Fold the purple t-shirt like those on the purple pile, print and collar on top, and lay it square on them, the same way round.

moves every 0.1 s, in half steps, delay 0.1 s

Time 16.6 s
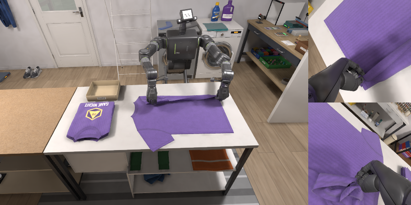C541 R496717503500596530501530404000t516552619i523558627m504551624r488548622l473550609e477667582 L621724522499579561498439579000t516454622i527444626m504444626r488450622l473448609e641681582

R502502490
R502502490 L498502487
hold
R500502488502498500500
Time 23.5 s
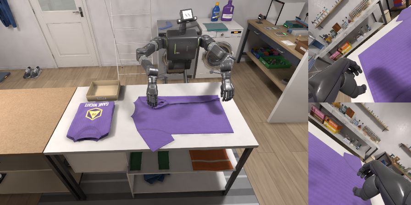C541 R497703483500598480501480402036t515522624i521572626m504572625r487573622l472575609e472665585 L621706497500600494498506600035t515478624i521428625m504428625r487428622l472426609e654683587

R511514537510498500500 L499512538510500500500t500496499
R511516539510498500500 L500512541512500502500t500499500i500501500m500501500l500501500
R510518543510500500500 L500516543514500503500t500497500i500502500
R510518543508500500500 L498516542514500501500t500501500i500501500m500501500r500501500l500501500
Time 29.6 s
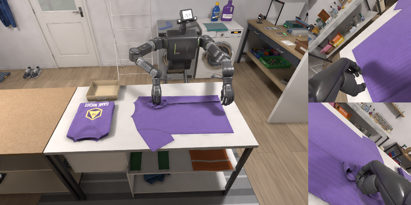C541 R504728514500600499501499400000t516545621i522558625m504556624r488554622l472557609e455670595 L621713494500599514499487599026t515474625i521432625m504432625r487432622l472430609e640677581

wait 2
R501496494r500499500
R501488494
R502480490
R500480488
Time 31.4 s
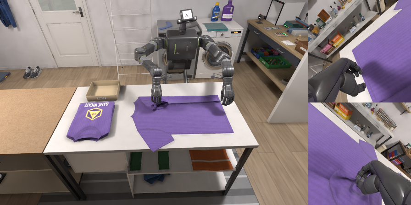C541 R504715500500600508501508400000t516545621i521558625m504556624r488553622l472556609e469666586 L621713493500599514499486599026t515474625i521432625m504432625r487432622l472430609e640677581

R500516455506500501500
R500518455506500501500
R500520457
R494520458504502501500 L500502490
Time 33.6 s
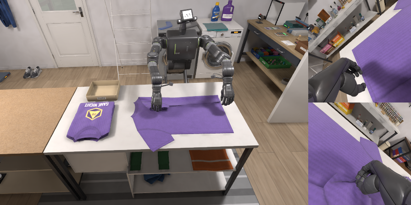C541 R504723488500599515501515401000t516545621i521558625m504556624r488553622l472556609e493672577 L621713494500599514499486599026t515474625i521432625m504432625r487432622l472430609e640678581

R495516481498502500500
R495512481
R497508481498500500500
Rt501507498i499492498r500501500
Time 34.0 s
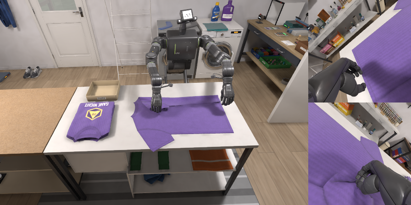C541 R504726488500599513500513401000t516545621i521558625m504556624r488553622l472556609e491673578 L621713494500599514499486599026t515474625i521432625m504432625r487432622l472430609e640678581

R497502481496500501500t500501500i499495499m500501500r500503500l500502500
R500502480496500501500t499490502i500502500m500505501r500508500l500506500
R502502480496500499500t499487502i500504500m500506501r500508500l500506500
R504502478494498499500t500486502i500506500m500506501r500507500l500507500
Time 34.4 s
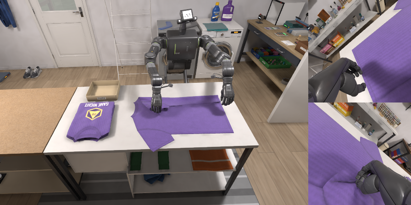C541 R504726488499599511501511401000t515542622i521558625m504557624r488556621l472558609e488673578 L621713494500599514499486599026t515474625i521432625m504432625r487432622l472430609e640678581

R501500476492498500500i500506500m500505500r500506500l500507500
R499498473488500500500t500495500i500504500m500504500r500505500l500506500
R496496469484500499500t500496500i500504500m500504500r500504500l500505500
R496494467482500499500 L501502486498500502500
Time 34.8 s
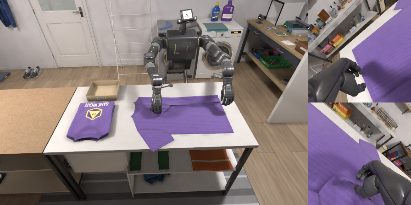C541 R504726486499600505501505400021t515529624i521565625m504564625r488565621l472567609e486674579 L621713494500599514499486599026t515474625i521432625m504432625r487432622l472430609e640678581

R496492465482500501500 L499502484494500501500e548504517
R496488465482500501500 L499504484490500500500
R497482463480500498500 L497504483488500500500
R495480464482500499500 L499504482488500500500
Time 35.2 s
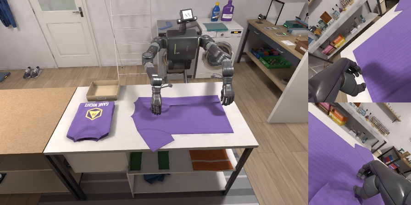C541 R504723481499600492501492400026t515526624i521567625m504567625r488567622l472570609e483674580 L621713493500600509499491600026t515474625i521432625m504432625r487432622l472430609e642678582

R493476462482500501500 L499502482486500501500
R493472462482500501500 L497504481484500501500
R493472464482500499500 L497504483484500499500
R492474466484498499500 L497502483486500499500
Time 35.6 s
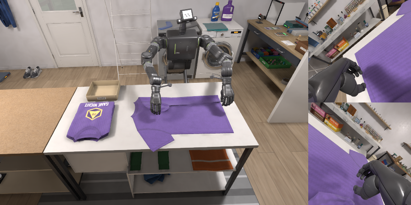C541 R503718476500598478501478402026t515526624i521567625m504567625r488567622l472570609e481673581 L620713491500600499499501600026t515474625i521432625m504432625r487432622l472430609e646681584

R494478468488498500500 L497502485488500500500
R495486473492500500500 L498504487492500500500
R498494477
hold
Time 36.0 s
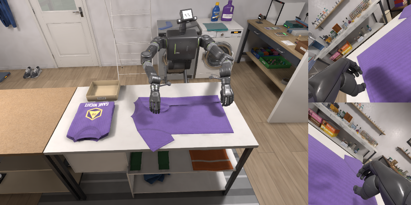C541 R502713472500595469501469405026t515526624i521567625m504567625r488567622l472570609e481672581 L620713489501600490498510600026t515474625i521432625m504432625r487432622l472430609e649684585

R499502486500500500500
hold
hold
hold
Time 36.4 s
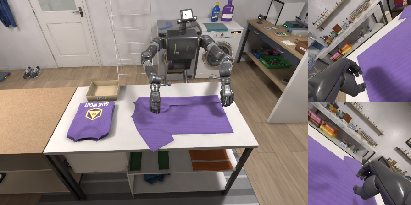C541 R502713472500595468501468405026t515526624i521567625m504567625r488567622l472570609e481672581 L620713489501599490498510599026t515474625i521432625m504432625r487432622l472430609e649684585

hold
L500502490
L500502488
hold
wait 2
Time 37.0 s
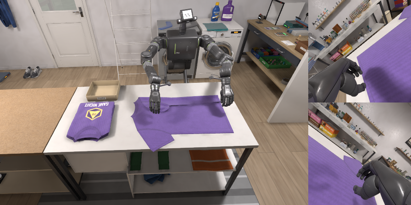C541 R502713472500595468501468405026t515526624i521567625m504567625r488567622l472570609e481672581 L620713489501600490499510599026t515474625i521432625m504432625r487432622l472430609e648684585

B502500500
B509499500
B520498500
B531498500
B541497500
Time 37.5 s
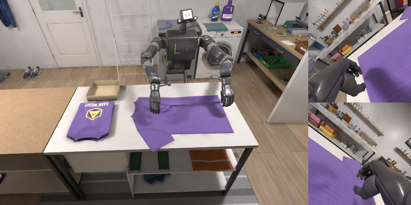C541 R501712469500595468501468405026t515526624i521567625m504567625r488567622l472570609e481672577 L620712486501599490498510599026t515474625i521432625m504432625r487432622l472430609e648684581

B553497500
B561496501
R497486518 L501486518 B558496500
R502486523498498500500 L496486520 B556495500
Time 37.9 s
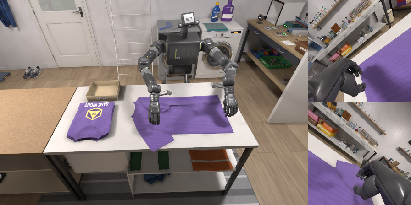C541 R500715445500595470501470405026t515526624i521567625m504567625r488567622l472570609e475670559 L619715463501600491498509600026t515474625i521432625m504432625r487432622l472430609e651684563

R504498521 L495494515 B555496500
B553496500
B550496500
R506504501 B543497501
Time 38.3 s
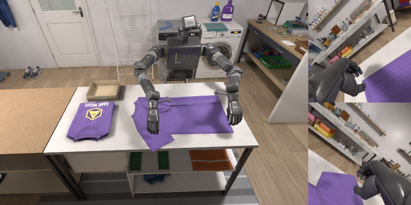C541 R498713421500595469501469405026t515526624i521567625m504567625r488567622l472570609e470670532 L617714438501600490498510600026t515474625i521432625m504432625r487432622l472430609e651685535

B537497501
B527498500
B517499500
hold
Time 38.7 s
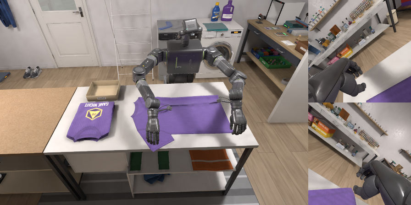C541 R498713407500595469502469405026t515526624i521567625m504567625r488567622l472570609e469669519 L616714424501600491498509600026t515474625i521432625m504432625r487432622l472430609e651684523

hold
hold
hold
hold
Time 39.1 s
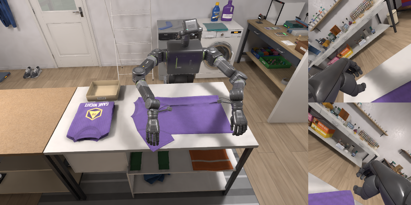C541 R498712407500595469502469405026t515526624i521567625m504567625r488567622l472570609e470669519 L617713424501600490498510599026t515474625i521432625m504432625r487432622l472430609e651684523

hold
hold
hold
hold
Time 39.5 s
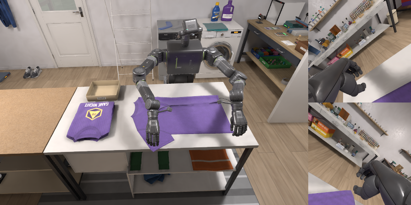C541 R498713406500595469502469405026t515526624i521567625m504567625r488567622l472570609e470670519 L617714424501600491498509600026t515474625i521432625m504432625r487432622l472430609e650685523

hold
hold
R503504507502500500500 L500504508
R506508511506502499500 L503508517502500500500
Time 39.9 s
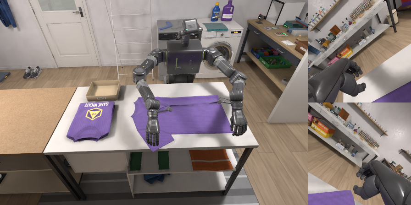C541 R498713406500595469502469405026t515526624i521567625m504567625r488567622l472570609e470669519 L617713424501600490498510600026t515474625i521432625m504432625r487432622l472430609e650684523

R508512514510502500500 L506512523
R509512516512502500500 L507514528502500500500
R511516518512502500500 L507518530504500501500
R511516518512502500500 L506518532
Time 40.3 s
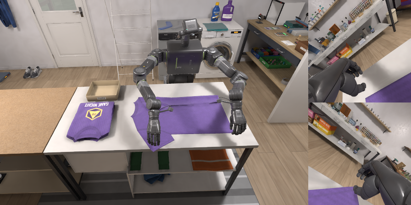C541 R500715409500597476500476403026t515526624i521567625m504567625r488567622l472570609e471669518 L618716428500600492498508600026t515474625i521432625m504432625r487432622l472430609e653686525

R511518518514502501500 L506518534504500501500
R510518520516504501500 L507518536
R510518520514504501500 L508516534504500501500
R511518518514502501500 L508518534504500499500
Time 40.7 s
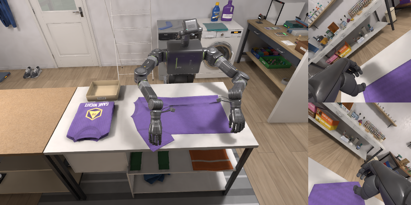C541 R502719413499599486498486401026t515526624i521567625m504567625r488567622l472570609e473669518 L619719435500600494498506600026t515474625i521432625m504432625r487432622l472430609e658689528

R509518516514502499500 L505516529504502501500
R509516516513502498500 L505516527
R507514516510502500500 L504514523502500500500
R506510513508502501500 L504510521502500498500
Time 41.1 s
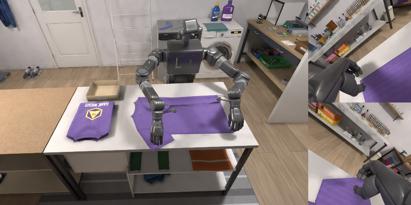C541 R504722416500600495497495400026t515526624i521567625m504567625r488567622l472570609e476670517 L620722440500600496499504600026t515474625i521432625m504432625r487432622l472430609e662691532

hold
L501504506502500500500
R500502502
hold
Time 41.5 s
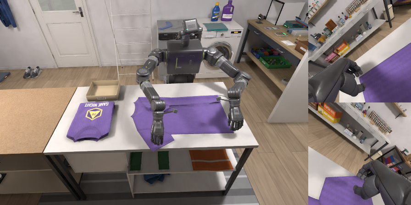C541 R505723417499600498496498400026t515526624i521567625m504567625r488567622l472570609e477670516 L621723442500600497499503600026t515474625i521432625m504432625r487432622l472430609e664692533

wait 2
R499500504
R499498506 L497498504
R499498508 L497498507
R499498508
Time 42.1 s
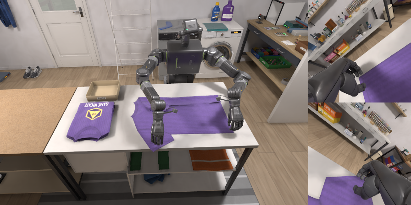C541 R505723417499600498496498400026t515526624i521567625m504567625r488567622l472570609e476670516 L621723443500600498499502600026t515474625i521432625m504432625r487432622l472430609e664692533

L501500504
hold
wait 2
R504502503500494498500 L500504500
R506502501500488498500 L501508496
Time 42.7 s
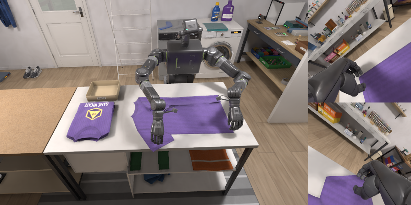C541 R505723418499600498496498400026t515526624i521567625m504567625r488567622l472570609e475670517 L621723443500600498499502600026t515474625i521432625m504432625r487432622l472430609e664692534

R506504501500484500500 L501512494
R506506499500482500500 L501514492
R508510500502482500500 L501516494
R508512500502484500500 L500518498502500500500
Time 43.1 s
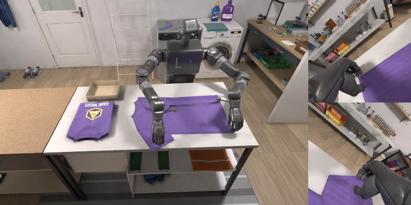C541 R506724418500600498508498400026t515526624i521567625m504567625r488567622l472570609e477672516 L621725441500600498499502600026t515474625i521432625m504432625r487432622l472430609e663693533

R506516501500486500500 L500518500
R504518501500490500500 L500516500
R504522501500492500500 L500514502
R502524500 L500512502
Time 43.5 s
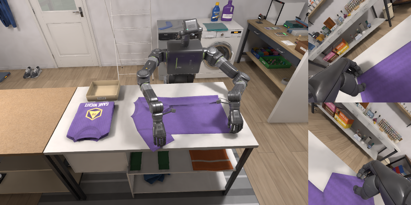C541 R508727417500600499517499401026t515526624i521567625m504567625r488567622l472570609e478674516 L621729441500600499499501600026t515474625i521432625m504432625r487432622l472430609e662694533

R500520502500498500500
L500508502
hold
hold
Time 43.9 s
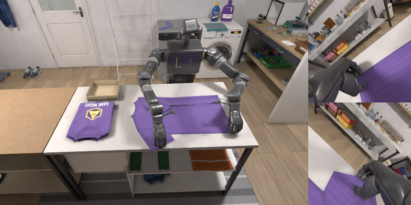C541 R508729417500600499519499402026t515526624i521567625m504567625r488567622l472570609e479675516 L621729441500600498499502600026t515473624i521432625m504432625r487432622l472430609e662694533

R499506504t500501500i500501500r500498500l500497500 L499506504m500499500r500503500l500503500
R499506506t500507499i500498500m500499500r500495500l500495500 Lt501493499i500502500m500501500r500505500l500505500
R499506506t501513497i500494499m500497499 L501506506t501487497i500506499m500503499
R499506508t502516496i500492498m500496499 L500506508t502483495i500508498m500505499
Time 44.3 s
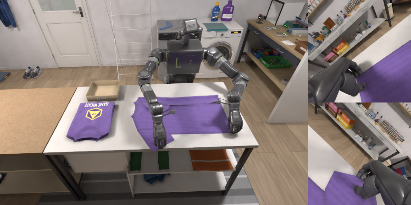C541 R508729417500600499519499402022t515530624i521566625m504566625r488564622l472566609e479675516 L621729441500600499499501600022t515470624i521433625m504433625r487436622l472433609e662694533

Rt501513496i500493498m500496499r500498500l500498500 Lt501487496i500507498r500502500l500502500
R497504507m500497500r500498500l500498500 L501502506i500505499m500504500r500502500l500502500
R497502507t500504499i500497500m500498500r500498500l500497500 L500502508t500496499r500502500l500502500
R496502509r500498500 Li500503500m500502500r500502500l500502500e504490501
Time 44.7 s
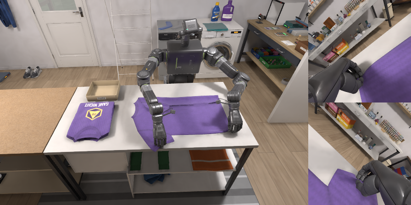C541 R508730418500600499519499402002t516543620i521559623m504561623r488561621l472563609e477675516 L621730442500600498499502600002t516456620i521441624m504438624r487439622l472436609e663695534

R499502508t500503499i500497499m500498500r500498500l501498500 L499502506t500496499i500504499m500502499r500503500l500503500
R499502508t500504499i500496499r500498500l501498500 L499502506m500502500
R499502508m500498500r500498500 L499502508t500496499i499504499m500502500r500502500
R499502508 L500502508m500502500l501502500
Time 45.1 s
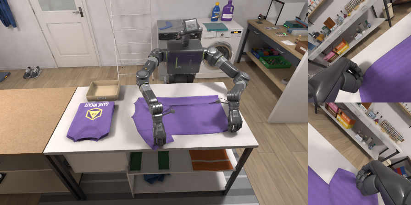C541 R507730419500600499518499402000t516544620i521558624m504559623r488559621l473560609e476675517 L621730443500600498499502600000t516455620i521442624m504440624r487441622l472439609e664694534

R499502506t501504499i500495499m500498500r500498500l500499500 Lt501496499i500504499m500502500r500502500
R499502506t501505499l500498500 L501502506i500504499m500502500
Rm500498500 L499502504t500496499m500502500l500501500
Rt500506498i499494498m500498500r500499500 Lt500496499i500504499r500501500l500501500
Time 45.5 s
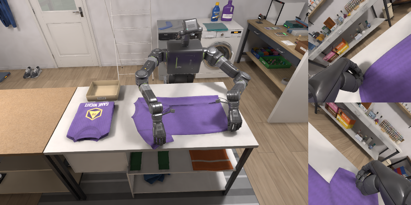C541 R507729420500600499518499402000t516544621i521558624m504558624r488557621l473559609e475674517 L621730444500600498499502600000t517453620i521443624m504442624r487443622l473441609e665694535

Rm500497500r500499500l500499500 Li500504499m500502500r500501500l500502500
Rt500506498l500499500 Lt500496499i500505499r500502500
Ri500493498r500499500 Lt500495498m500502499
Rt501507498r500499500l500499500 Lm500502499l500501500
Lt501494498i499506498r500501500l500501500
Ri499492497m500497499r500499500l500499500 Lm500502500
Rt500507497r500499500l500499500 Ll500501500
Lm500502500r500501500l500501500
Lt501493497l500501500
Lm500502499r500501500
Li500507498l500501500
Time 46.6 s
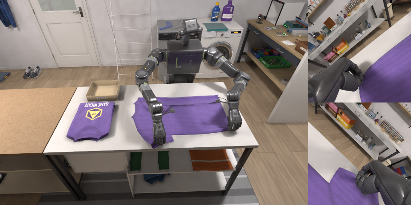C541 R507729420500600499518499402000t516544621i520559625m504557624r488554621l473556609e474674517 L621729444500600498499502600000t515453621i521444624m504445624r487447622l473445609e665694535

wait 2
R500496508 L499500504
R500486512500502500500 L499496506498500500500
R499476516500504500500 L499490508496500499500
R498470520498506500500t501508497 L500486508494500499500r500501500
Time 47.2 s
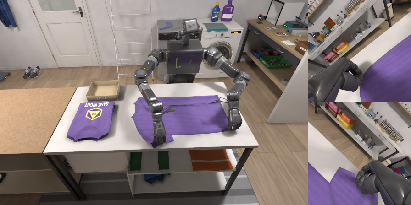C541 R507728421500600499518499402000t516544621i520559625m504556624r488554621l473556609e473674518 L621729445500600498499502600000t515452621i521444625m504445624r487447622l473445609e665694535

R499466526498506500500 L500486510494500499500
R498466530498506500500 L500486510492500500500
R500464533498506500500 L500486510492500500500
R500466535496504499500 L500486512490500500500
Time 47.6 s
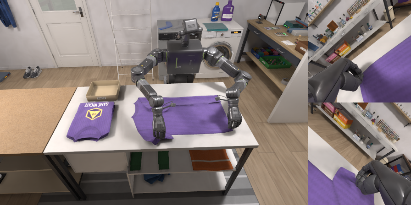C541 R507721426500600498513498401000t516544621i520559625m504556624r488554621l473556609e467669520 L621726446500600493499507600000t515452621i521444625m504446623r487448622l473445609e667694537

R499462538496504499500 L498488512488500500500
R498466542494506499500 L500492512488500500500t500508504i500500501m500499502r500502500l500502500
R500466545492506499500 L500492512488500500500t500506504i500503501m500502502r500505500l500505500
R497470546492504499500 L500492512486500499500t500504503i500504500m500503501r500501500l500501500
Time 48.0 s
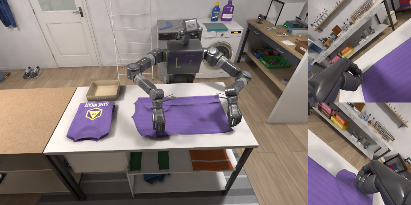C541 R507713434500600494509494401000t516544621i520559625m504556624r488554621l473556609e459665525 L621723448500599485499515599000t514455623i521444626m504445625r487449622l472447609e670694540

R498470544492502499500 L500494512486500499500t501501501m500501500
R498476542494502499500 L498498512488500500500t501492498i500505498m500502499
R500484531496502499500 L499498508492500500500t502486495i499508497m500503499
Lt502486494i499508497m501504498
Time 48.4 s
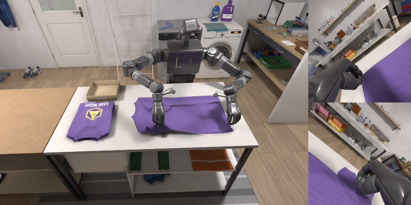C541 R507707442501599488507488401000t516544621i520559625m504556624r488554621l473556609e451662531 L621722450501597476499524597000t514456624i521447625m504448625r487449622l472447609e673696544

Lt501496499i499504499m500501500
Lt501499500i500503499
R500500502 Lt501499499
hold
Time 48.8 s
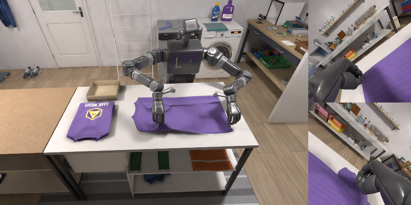C541 R507707442501599488507488401000t516544621i520559625m504556624r488554621l473556609e451662531 L621722450500597475499525597000t514456624i521447626m504448625r487449622l472447609e673696544

hold
hold
hold
hold
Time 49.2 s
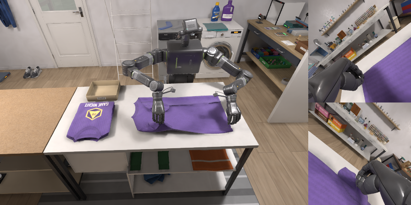C541 R507707443501599488507488401000t516544621i520559625m504556624r488554621l473556609e451662531 L621722450500597475499525597000t514457623i521447625m504449625r487449622l472447609e673696544

hold
hold
hold
hold
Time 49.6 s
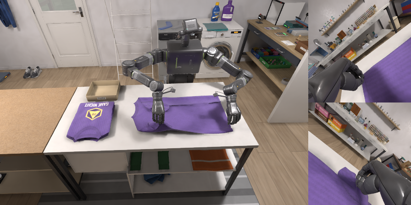C541 R507707443501599488507488401000t516544621i520559625m504556624r488554621l473556609e451662531 L621722450500597475499525597000t514457623i521447625m504449625r487449622l472447609e673696544

hold
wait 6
L500500500502500500500r500499500
L498500498504500501500t501501500i499500500m500498500r500497500l500498500
L499500494508500500500t500507501i500495500m500494500r500493500l500495500
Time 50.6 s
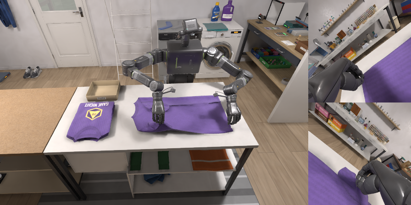C541 R507707443501599488507488401000t516544621i520559625m504556624r488554621l473556609e451662531 L621722449500597477499523597000t514457624i521447625m504448625r487448622l472447609e673695543

L499502494510500500500t501505501i500497500m500496500r500495500
L499504494510500500500t501509501i500492500m500492501r500492500l501494500
L497504493510500500500t500503500i500497500m500497500r500497500l500496500
L498504491510500500500t500507500i500493500m500493500r500493500l500493500
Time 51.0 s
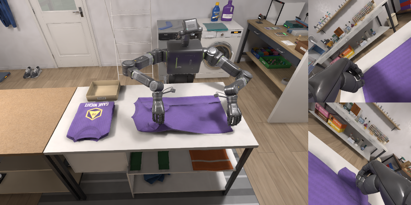C541 R507707443501599488507488401000t516544621i520559625m504556624r488554621l473556609e451662531 L621722448500599484499516599010t515466625i521441625m504441625r487440621l473440609e670694540

L498506491510500502500t500502500i500499500m500499500r500499500l499497500
L498506491510500500500t500506500i500494500m500494500r500494500l500493500
L497508493510500500500t500502500i500498500m500498500r500498500l500497500
L498508491508500500500t500507500i500493500m500493500r500493500l500493500
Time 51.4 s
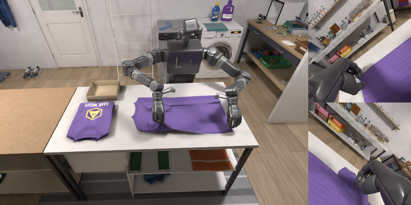C541 R507707443501599488507488401000t516544621i520559625m504556624r488554621l473556609e451662531 L620723446500600491499509600018t515470624i521437625m504436625r487436622l472434609e668694538

L497510493508500500500t500502500i500498500m500498500r500498500l500499500
L499510494506500499500t500506500i500494500m500494500r500494500l500494500
L499512496506500501500t500507500i500493500m500493500r500493500l500493500
L498514498504500501500i500494500r500494500
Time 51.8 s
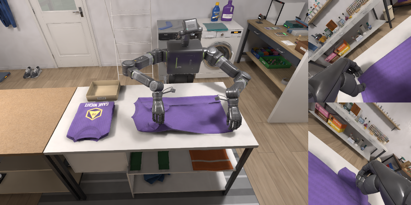C541 R507707443501599488507488401000t516544621i520559625m504556624r488554621l473556609e451662531 L620725445500600497499503600032t515476624i521429625m504429625r487429622l472427610e665693535

L500512500
L502514502
L502514502
L502512502
